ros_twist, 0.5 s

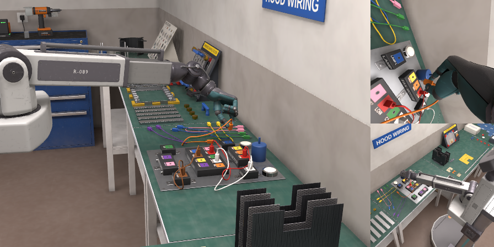R 755 165 132, 13 -52 -85, 97 25 0, 0, tips 17 37 121, 17 59 122, 7 33 70, -8 29 64, -17 30 57. Base. Camera 357 -1375 678, 14 93 -33, 99 -15 0

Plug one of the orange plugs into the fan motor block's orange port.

twist: {linear: {x: 0.035, y: -0.064, z: -0.046}, angular: {x: -0.46, y: -0.22, z: 0.66}}
gripper: {position: 0.000}
thumb: {thumb_x: -0.001, thumb_y: 0.001, thumb_z: -0.002}
index: {index_x: 0.000, index_y: 0.003, index_z: 0.000}
middle: {middle_x: 0.000, middle_y: 0.000, middle_z: 0.000}
ring: {ring_x: 0.000, ring_y: 0.000, ring_z: 0.000}
little: {little_x: 0.000, little_y: 0.000, little_z: 0.000}
cmd_vel: {linear: {x: 0.000, y: 0.000}, angular: {z: 0.000}}
